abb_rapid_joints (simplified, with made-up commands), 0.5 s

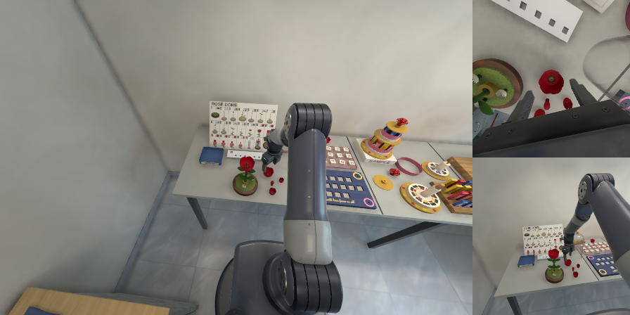R joints -3 61 72 0 47 -40, 587 29 81, -1 0 -100, 68 -73 0, 75. Torso joints 583. Base. Head 6 50. Camera 19 161 824, 63 6 -77, 10 -100 0
MoveAbsJ [-3.1,61.4,72.3,0.1,46.6,-40.1], v10, fine, tool0;
g_MoveTo 74.5;
Set_torso [582.9];
Set_base [0.0,0.0,0.0];
Set_head [5.7,50.3];

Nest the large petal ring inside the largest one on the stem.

MoveAbsJ [-2.8,62.8,72.5,0.1,44.5,-41.9], v20, fine, tool0;
